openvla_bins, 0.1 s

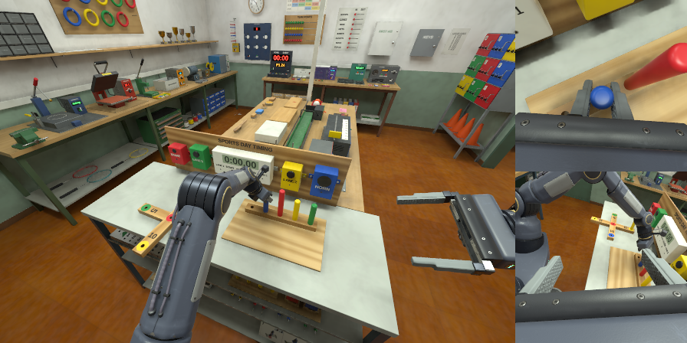R 291 107 369, -88 11 45, 20 -79 58, 110. L 46 121 889, 45 44 78, 64 45 -62, 24. Base. Camera 734, 0 -81 -59

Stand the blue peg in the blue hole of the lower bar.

128 128 128 128 128 128 255 124 121 118 128 126 127 0 128 128 128
